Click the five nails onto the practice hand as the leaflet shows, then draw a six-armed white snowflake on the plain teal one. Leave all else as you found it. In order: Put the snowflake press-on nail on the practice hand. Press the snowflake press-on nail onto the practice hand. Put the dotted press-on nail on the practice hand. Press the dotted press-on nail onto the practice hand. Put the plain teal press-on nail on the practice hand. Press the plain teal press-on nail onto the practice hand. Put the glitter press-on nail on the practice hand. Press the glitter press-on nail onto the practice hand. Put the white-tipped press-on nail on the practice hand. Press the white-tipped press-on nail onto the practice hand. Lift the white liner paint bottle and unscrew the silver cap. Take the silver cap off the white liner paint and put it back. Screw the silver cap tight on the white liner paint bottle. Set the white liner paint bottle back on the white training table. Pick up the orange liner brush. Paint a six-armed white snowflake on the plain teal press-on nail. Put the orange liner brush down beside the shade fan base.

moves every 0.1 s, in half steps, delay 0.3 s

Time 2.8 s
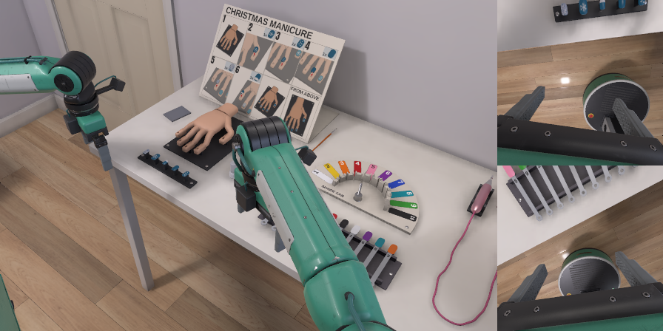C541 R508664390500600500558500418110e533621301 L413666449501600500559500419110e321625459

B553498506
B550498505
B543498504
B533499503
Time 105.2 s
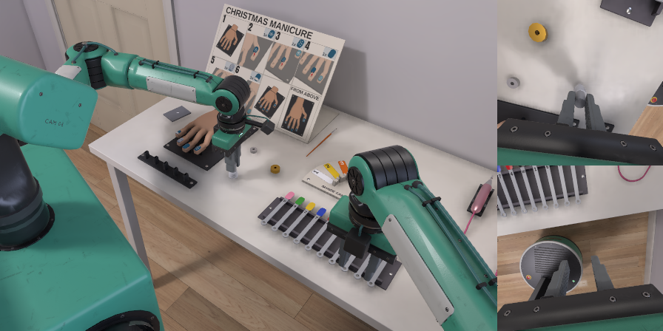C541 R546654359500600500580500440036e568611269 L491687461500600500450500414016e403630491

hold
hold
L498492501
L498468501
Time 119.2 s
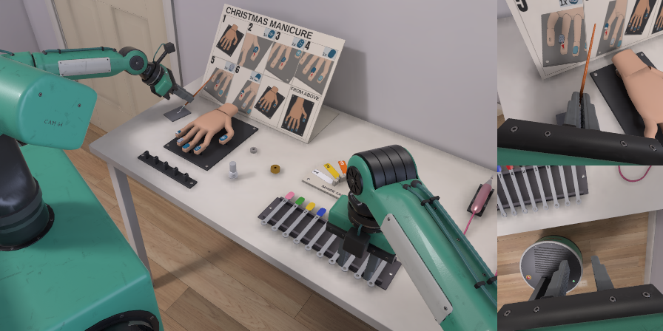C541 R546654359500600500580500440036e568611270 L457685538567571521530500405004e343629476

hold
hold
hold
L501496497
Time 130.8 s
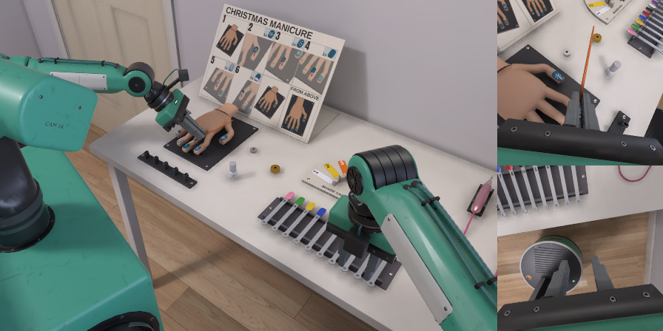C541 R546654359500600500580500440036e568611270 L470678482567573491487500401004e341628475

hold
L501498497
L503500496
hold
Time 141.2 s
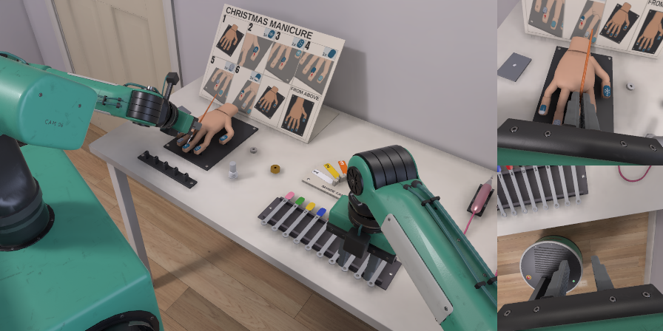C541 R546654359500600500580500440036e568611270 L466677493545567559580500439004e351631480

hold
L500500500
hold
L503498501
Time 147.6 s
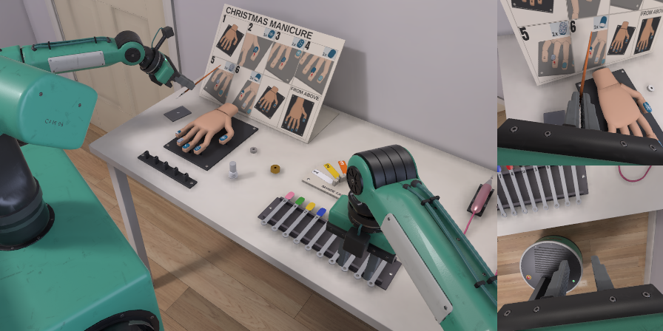C541 R546654359500600500580500440036e568611270 L460667527565569532544501410004e338626473

L513500399508460493500
Re500500500 L510516419506468494500e561520537
L506532449503480496500
L502538478
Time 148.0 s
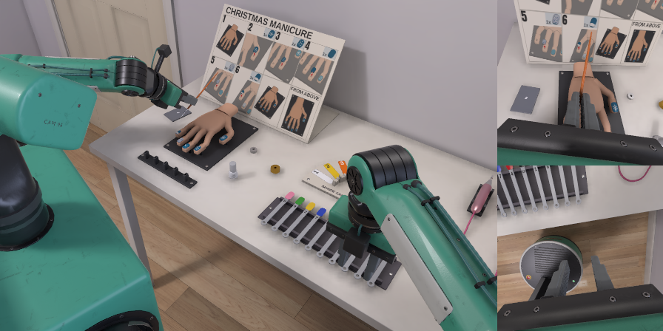C541 R546654359500600500580500440036e568611270 L464665503556563554569500428004e340626474

L499534494500498500500
hold
hold
L499498498
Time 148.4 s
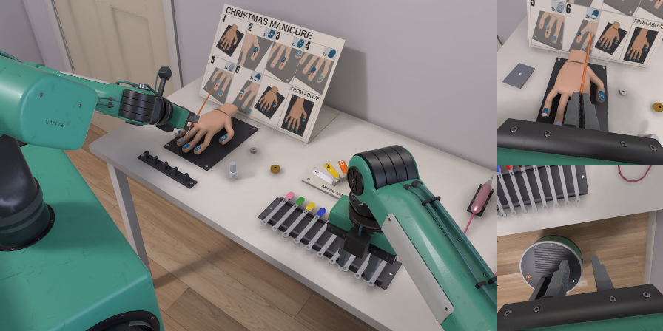C541 R546654359500600500580500440036e568610270 L465671492549560564579500439004e348630479

hold
L501504502
L502510504
L503514505
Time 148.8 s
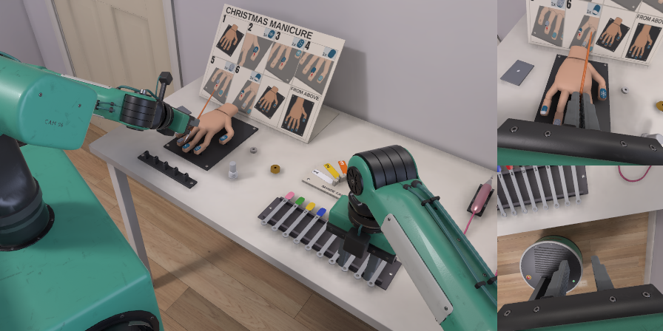C541 R546654359500600500580500440036e568610270 L465673492549560564579500439004e349630479

L502512504
L501508502
L503504501
L503502501
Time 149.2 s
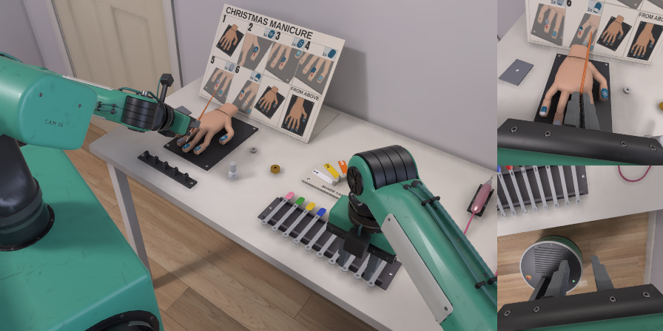C541 R546654359500600500580500440036e568610270 L466675493549560564579500439004e349631479

L501502502
L501502502
hold
L500500500
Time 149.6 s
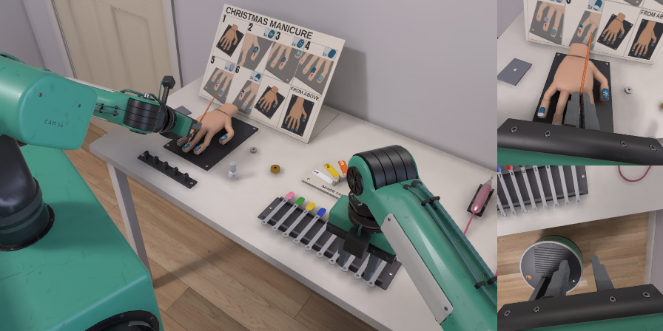C541 R546654359500600500580500440036e568610270 L466677493549560564579500439004e350631480

hold
L501498502
hold
hold
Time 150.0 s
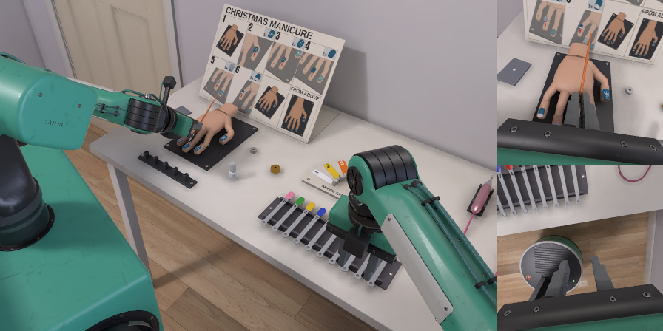C541 R546654359500600500580500440036e568610270 L467677494549560564579500439004e350632480

L500498500
hold
L500498500
hold
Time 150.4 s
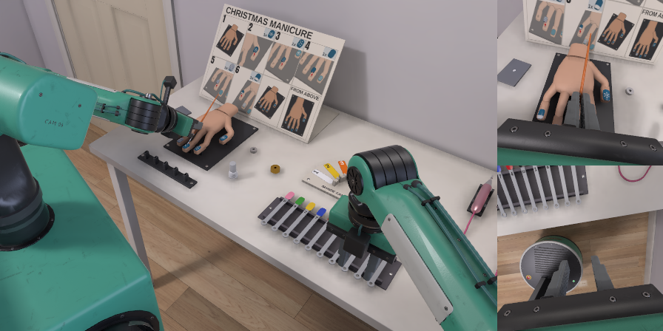C541 R546654359500600500580500440036e568610270 L467677494549560564579500439004e350632480

L502498499
L503500501
hold
hold
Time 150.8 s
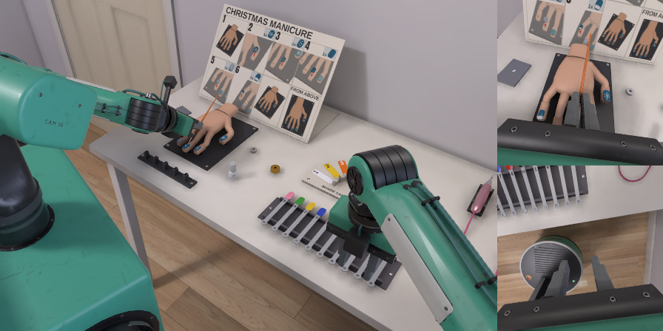C541 R546654359500600500580500440036e568610270 L467677494549560564579500439004e350632480

hold
L496494497
L495488496
L496484493
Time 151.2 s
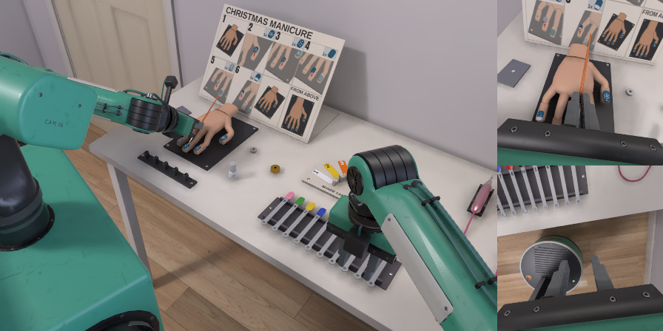C541 R546654359500600500580500440036e568610270 L468677495549560564579500439004e351632480

L495482491
hold
L498494496
L499498498
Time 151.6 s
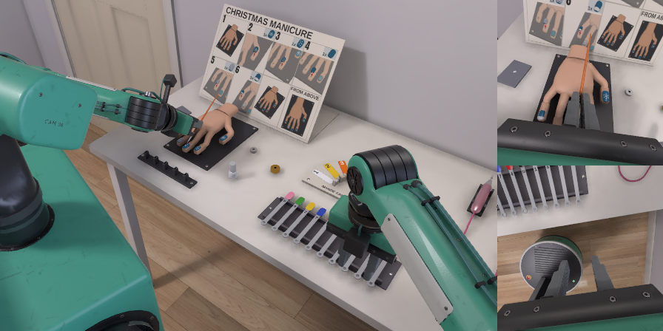C541 R546654359500600500580500440036e568610270 L467676494549560564579500439004e350631480

hold
L499498498500502500500
L502496492500518500500
L508496486500538500500
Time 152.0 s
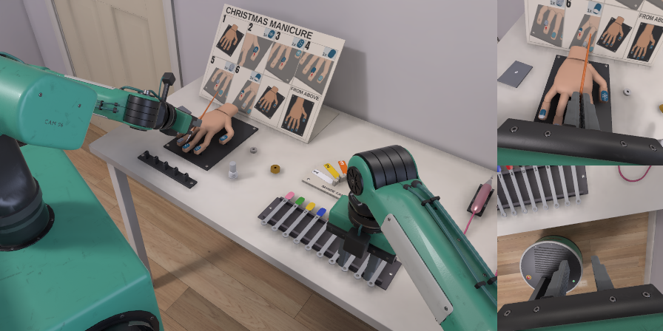C541 R546654359500600500580500440036e568610270 L467675494549560564579500439004e350631480

L512496480501556497500
L512496475499564498500
L508496473499564498500
L507496476498562496500
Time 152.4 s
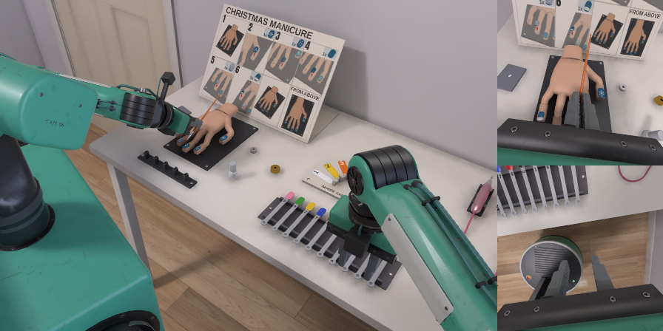C541 R546654359500600500580500440036e568610270 L467674492556560557571500429004e345629477

L505496477498556496500
L502494478498552496500
L500494479499548498500
L500494479501546497500
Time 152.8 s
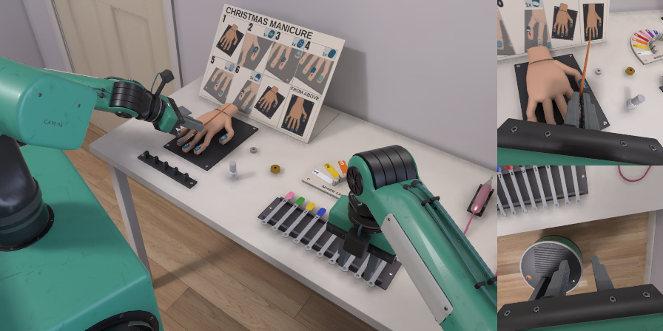C541 R546654359500600500580500440036e568610270 L469674487576559526533499406004e336625471

L499496478501548497500
L496496477498552496500
L495496475498558496500
L492496473501564497500
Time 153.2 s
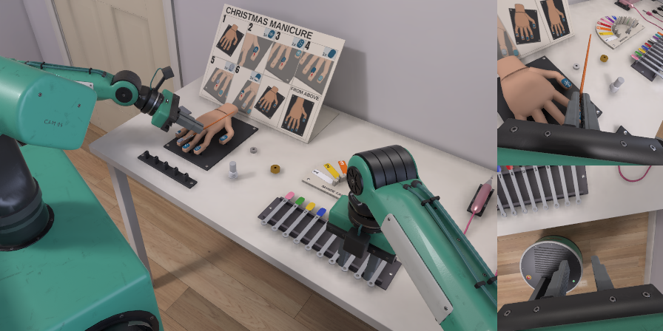C541 R546654359500600500580500440036e568610270 L470674484581558498499499400004e335625470

L489494472501566497500
L486494474500568496500
L482496476498568496500e559518536
L480498477499568498500e565516535
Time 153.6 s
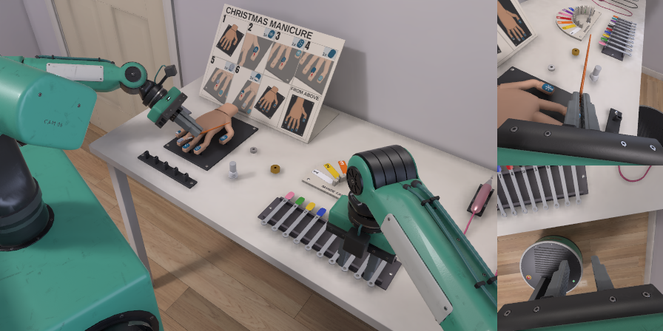C541 R546654359500600500580500440036e568610270 L469674479575557466459499409004e339627473

L480498479501562497500
L481500483500554500500
L487500489500536500500
L494498494
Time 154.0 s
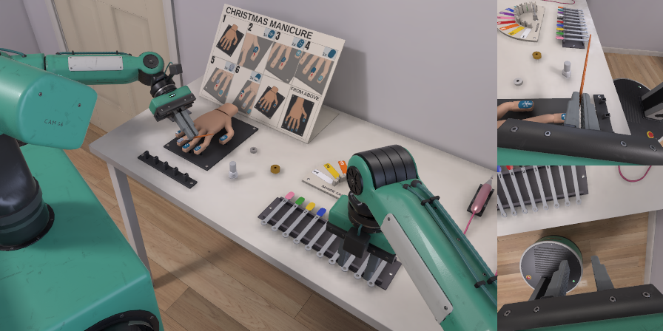C541 R546654359500600500580500440036e568610270 L465673475551555434421500438004e350630480

hold
hold
L500504496
L501510493
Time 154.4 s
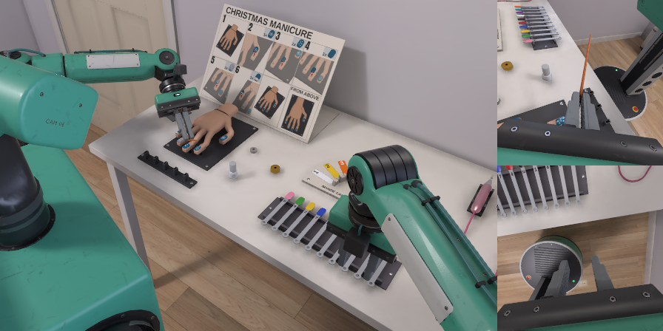C541 R546654359500600500580500440036e568610270 L463673473532555423408500462004e358633483

L502512492
L502510495
L502508495
L502506495
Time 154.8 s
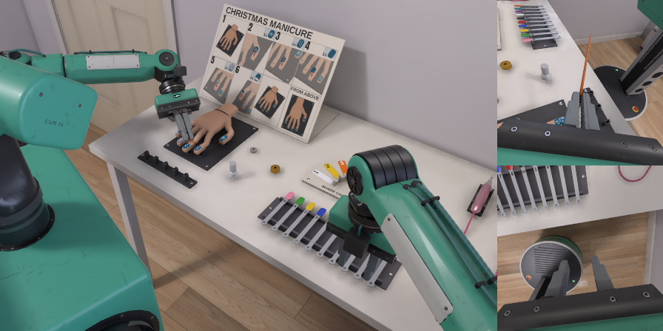C541 R546654359500600500580500440036e568610270 L463674472532555423408500462004e358633483

L501504493
L499502494
L500500496
L500500496
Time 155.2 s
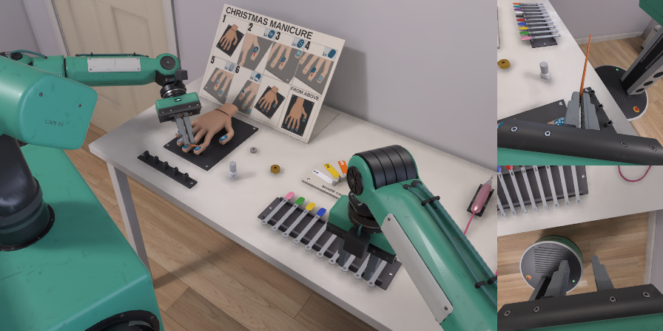C541 R546654359500600500580500440036e568610270 L463677471532555423408500461004e358633483

hold
L500500496
hold
hold
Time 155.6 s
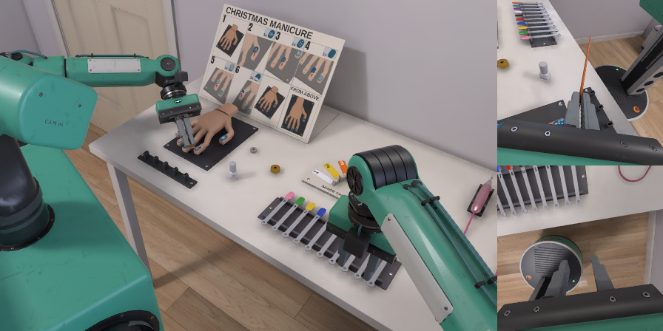C541 R546654359500600500580500440036e568610270 L463677471532555423408500461004e358633483

L502498495
hold
hold
hold
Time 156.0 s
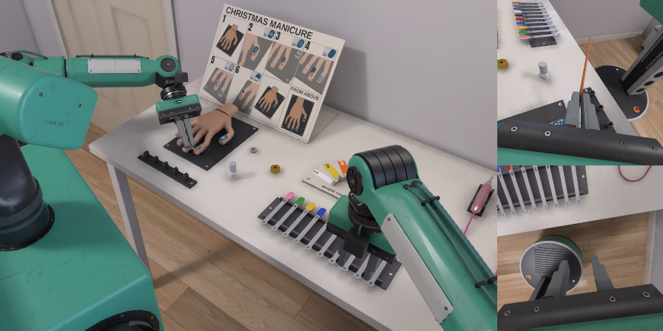C541 R546654359500600500580500440036e568610270 L463677470532555423408500461004e358633483

L499500498
L499498498
L499494498
L498488501
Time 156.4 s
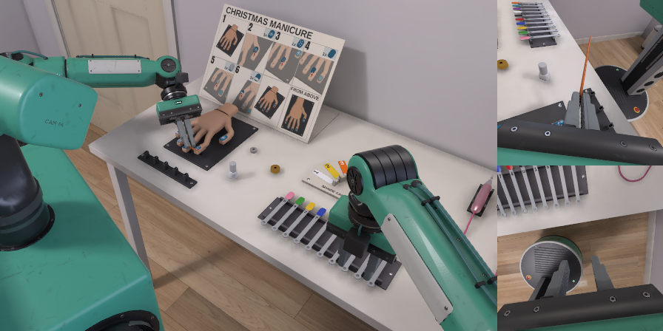C541 R546654359500600500580500440036e568610270 L464677470532555423408500461004e358634483

L496484505
L497484506
L497488504
hold
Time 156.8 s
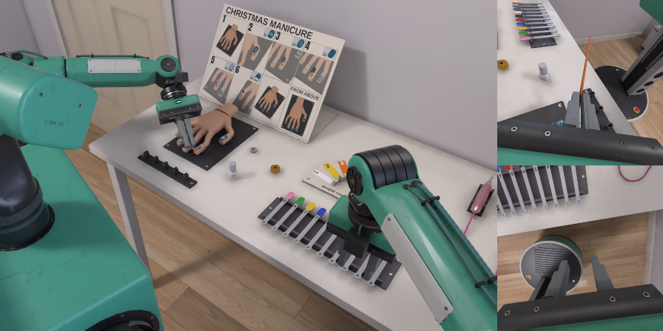C541 R546654359500600500580500440036e568610270 L464677470532555423408500461004e358633483

hold
hold
L499488494509502504500
L500478491521502509500
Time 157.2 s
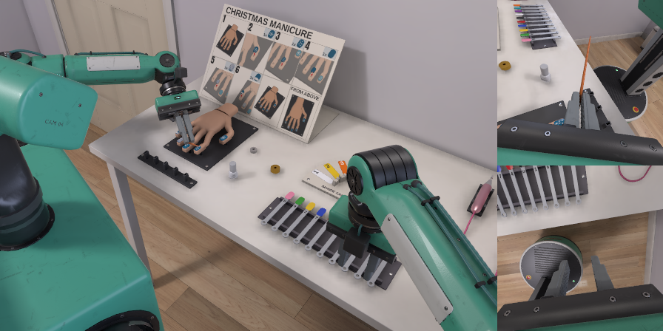C541 R546654359500600500580500440036e568610270 L463675471532555423408500461004e358633483

L500486491540506515500
L499500489554508520500
L499508489561508524500e522482511
L498508492560506522500e532480512
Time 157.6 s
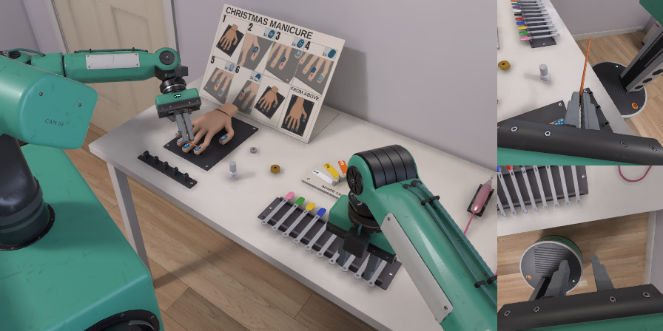C541 R546654359500600500580500440036e568610270 L463673471530561427407500462004e358632483

L497506495555506518500
L497502495547506515500
L498500496528504510500
hold
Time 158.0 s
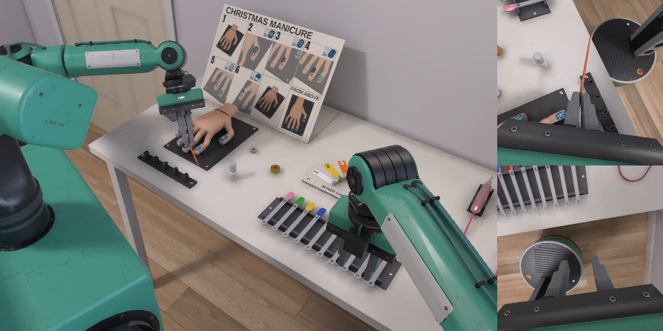C541 R546654359500600500580500440036e568610270 L463674469515589457406500467004e362628485

hold
L499498498500500500500
L504498498500502500507
L522492502500508500500
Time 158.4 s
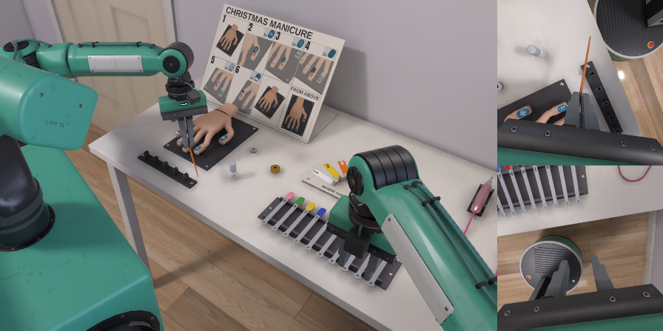C541 R546654359500600500580500440036e568610270 L463674469508597477405500470004e366627486

L547484506500516500500
L577474512500524500500
L600468516500532500500
L613470518502536499500e634488515
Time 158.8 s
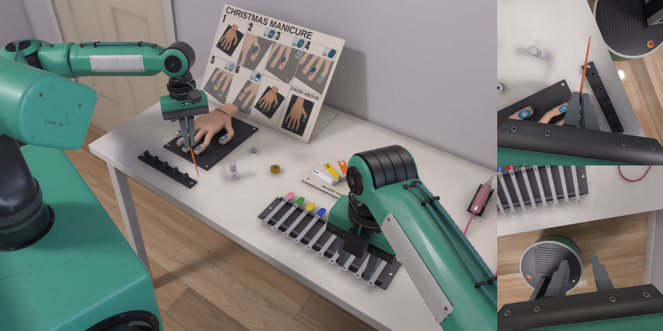C541 R546654359500600500580500440036e568610270 L464674469507597477404500472004e368627487

L616478521504538498500
L617488522504540500500
L619498521506540499500
L622506522507540496500e639490474
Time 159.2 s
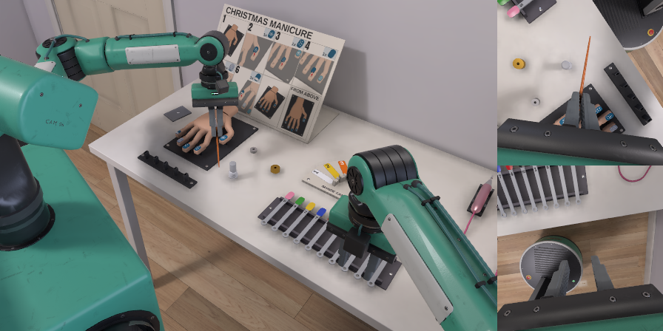C541 R546654359500600500580500440036e568610270 L484669472501597476400500493004e391626491

L622508522507538496500
L620508523507538496500
L618508524507540496500
L616510525509540495500
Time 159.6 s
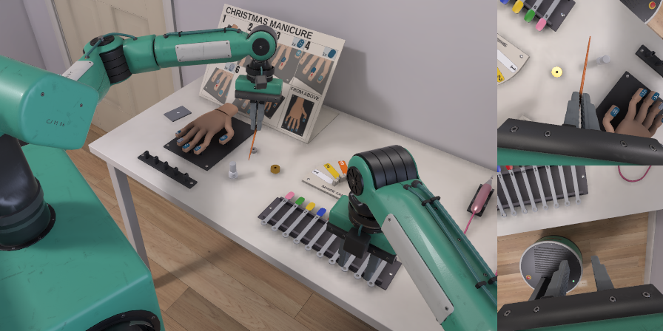C541 R546654359500600500580500440036e568610270 L509668477495598479403500522004e419625488

L614510524508536493500
L595520523511530494500
L573532524514522492500
L547546524518514490500e548512455
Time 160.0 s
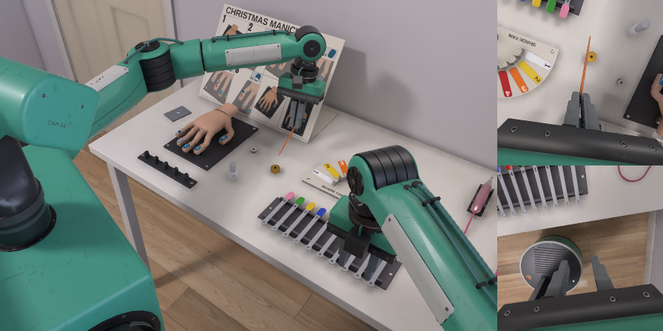C541 R546654359500600500580500440036e568610270 L535670482491598484413500549004e447624477

L528556526519506489500e520516482
L516556525519502489500
L511550519517500489500
L506536515515500490500
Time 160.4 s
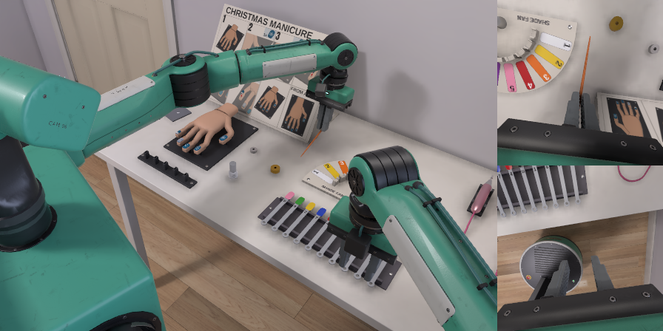C541 R547654359500600500580500440036e568610270 L551676487493600494422499563004e465625463

L502526508511500492500
L500520504510500492500
L503520505509500491500
L501520506509500491500
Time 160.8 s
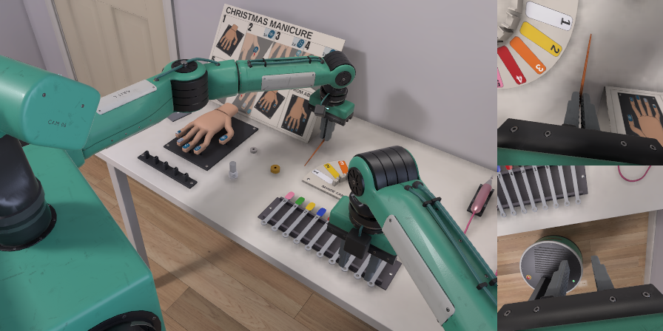C541 R547654359500600500580500440036e568610269 L555687491500600506423496563004e464628465

L501520506510500492500
L501520506510500492500
L501518506508500493500
L499512503504500495500
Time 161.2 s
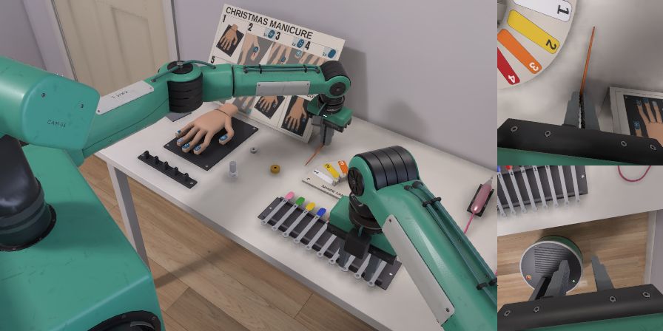C541 R547654359500600500580500440036e568610269 L556691492506599513422497563004e461631467

L500504500503502496500
hold
hold
hold
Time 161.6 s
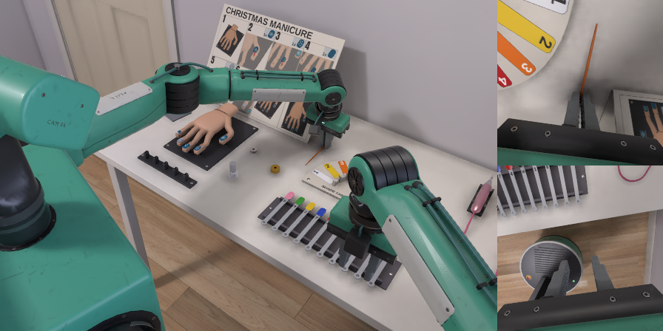C541 R547654359500600500580500440036e568610269 L556695493510598518422496563004e459633469

hold
L496496502
hold
L496498502
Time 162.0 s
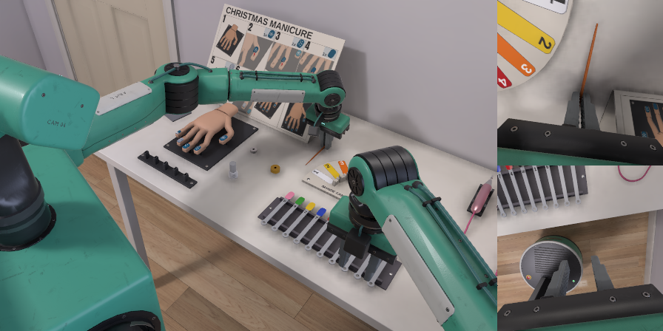C541 R547654359500600500580500440036e568610269 L556695493511598518423497564004e458633469

hold
hold
hold
L497496499500498500510
